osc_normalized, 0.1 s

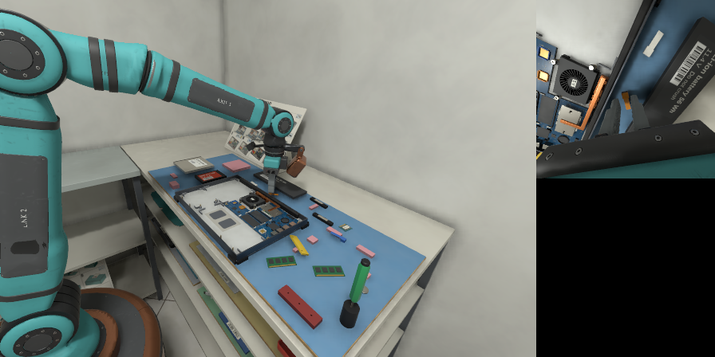R 716 35 44, 0 0 -100, 64 77 0, 19. Camera 328 -593 431, 46 78 -43, 87 -49 5

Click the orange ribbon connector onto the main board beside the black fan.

[-0.002, -0.001, 0.006, 0.000, 0.000, 0.000, 0.62]
